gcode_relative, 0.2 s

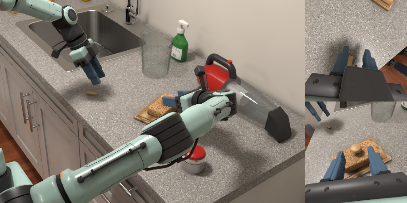R 559 72 87, 0 91 -42, 100 0 0, 50. L 429 314 80, 31 -36 -88, -76 -65 0, 35. Camera -166 -738 794, 52 65 -56, 80 -59 5

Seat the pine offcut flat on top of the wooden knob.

T1 G91 G1 X0.0 Y-0.1 Z0.0
T2 G91 G1 X-15.4 Y27.2 Z-15.4 A0.0 B0.0 C-0.8 S34.5
